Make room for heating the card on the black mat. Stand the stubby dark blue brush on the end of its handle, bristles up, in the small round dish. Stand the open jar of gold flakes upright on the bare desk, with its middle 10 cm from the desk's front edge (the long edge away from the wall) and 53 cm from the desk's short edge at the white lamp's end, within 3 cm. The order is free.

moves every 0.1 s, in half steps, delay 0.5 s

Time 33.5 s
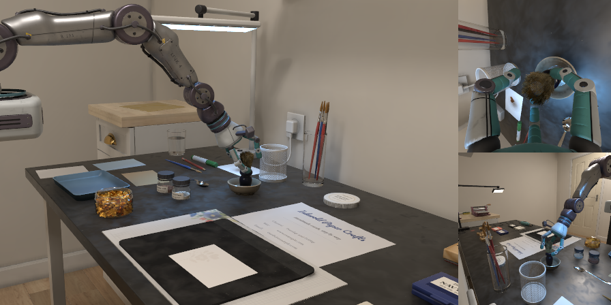C513 R514579563556580522421560485053t500469623i532519623m473515624e444494536

R490452494m497502500
R478446490t500495500i503502500m496502500
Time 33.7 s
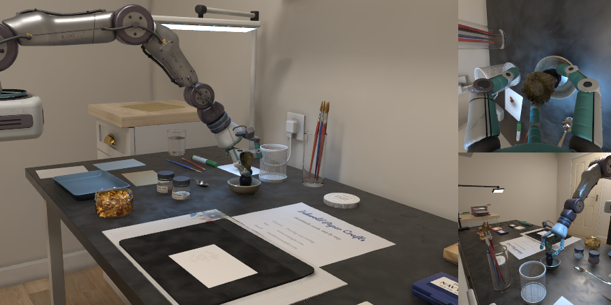C513 R514579563556580522421560485061t500466623i539522624m471517624e444493536

R459444483
R443446475i502501500
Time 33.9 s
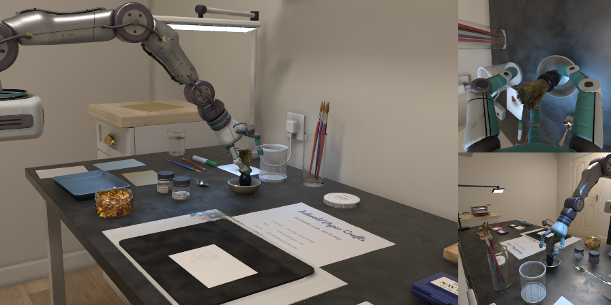C513 R514576563556580522421560485062t500464623i535520624m469518624e444490536

R431454471
R431464471
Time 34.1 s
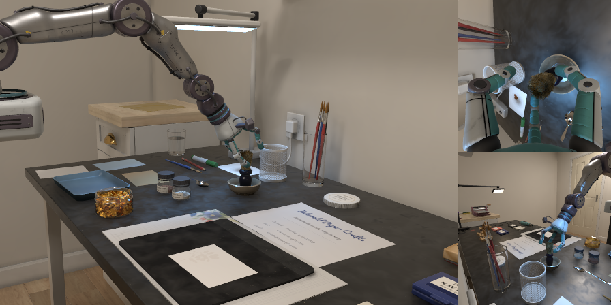C513 R514572563556580522421560485065t500461623i534520623m466519623e442486535

R447478476
R465488484
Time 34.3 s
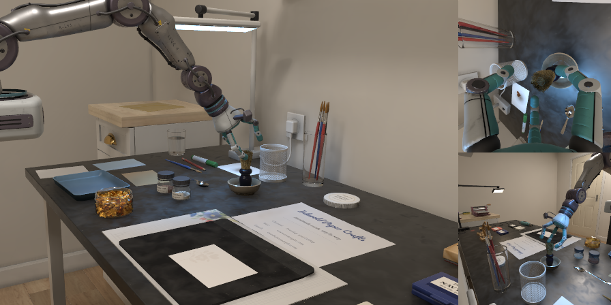C513 R511566562556579522421560485069t500459623i536521623m464521623e440478534

R483494493
hold
